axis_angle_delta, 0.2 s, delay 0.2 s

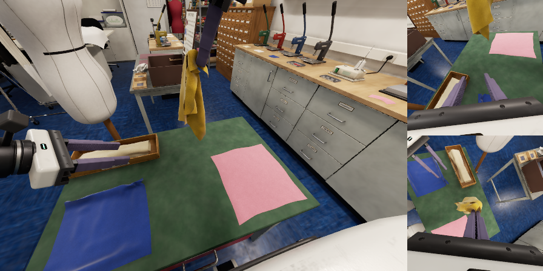R 501 -131 1208, 38 16 -91, 82 -52 24, 2. L 470 138 985, 41 -64 -64, -89 -45 -12, 55. Base. Head -17 43. Camera 149 -25 1298, 70 -22 -68, -30 -95 0

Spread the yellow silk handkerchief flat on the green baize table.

right position: 0.1 -0.3 -0.1; rotation: 0.26 0.35 -0.90 15.5; gripper: 0.0
left position: -0.1 -1.2 1.0; rotation: -0.98 -0.19 0.01 6.9
base: 0.0 0.0 0.0
